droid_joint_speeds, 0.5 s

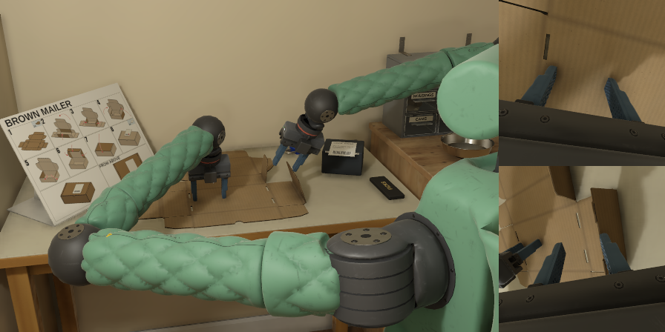R joints 114 32 -110 113 82 -57 104, 763 21 94, 42 26 -87, -23 -89 -39, 50. L joints 79 48 -73 105 75 -88 39, 826 227 17, 26 -7 -96, -25 -97 0, 69. Torso joints 450. Camera -534 713 698, 84 -38 -38, -42 -91 -2

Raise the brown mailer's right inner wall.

[0.09, -0.07, -0.16, 0.02, 0.14, -0.37, -0.17, 0.63, 0.00, 0.00, 0.00, 0.00, 0.00, 0.00, 0.00, 0.37, -0.001]
